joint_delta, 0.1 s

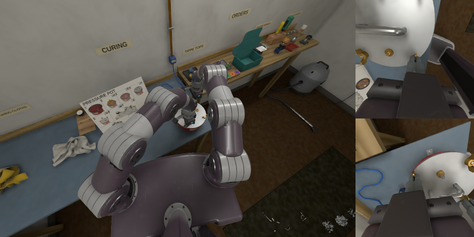R joints 6 59 20 59 0 41 74, 563 -246 126, 0 0 -100, -99 -17 0, 3. L joints -46 49 29 67 0 34 -33, 386 -152 128, 1 -1 -100, -98 -17 -1, 3. Torso joints 831. Base. Camera 10 -16 890, 49 -10 -87, -20 -98 0

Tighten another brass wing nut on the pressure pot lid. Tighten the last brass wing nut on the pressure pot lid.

R498500500500495499520497 L500500499501502504481497 B500500500
